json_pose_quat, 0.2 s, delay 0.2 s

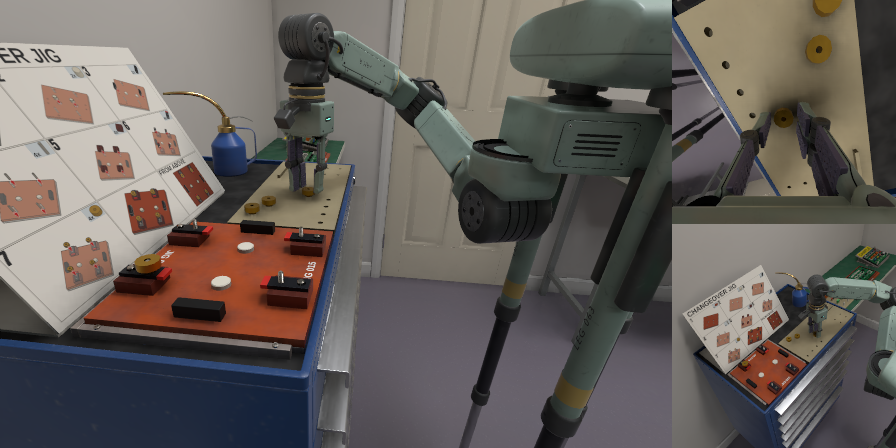R 571 -60 42, 0 0 -100, 94 -35 0, 33. Base. Camera 448 582 260, 9 -90 -43, -99 -11 3
{"arm": {"position": [0.571, -0.060, 0.042], "rotation": [0.000, -0.822, -0.570, 0.002], "gripper": 0.033}, "base": [0.000, 0.000, 0.000]}

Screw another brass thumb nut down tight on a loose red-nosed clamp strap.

{"arm": {"position": [0.571, -0.061, 0.037]}}
